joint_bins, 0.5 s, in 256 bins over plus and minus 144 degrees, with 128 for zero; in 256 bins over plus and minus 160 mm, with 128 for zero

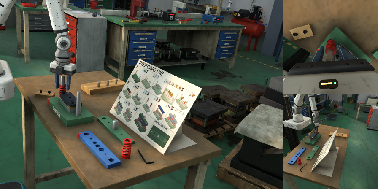R joints 8 26 140 2 13 119, 394 -43 96, 1 1 -100, 78 -63 0, 46. Torso joints 608. Base. Camera 40 -1427 652, 47 80 -37, 88 -46 11

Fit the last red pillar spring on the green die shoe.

128 123 128 127 133 128 106 128 128 128 128
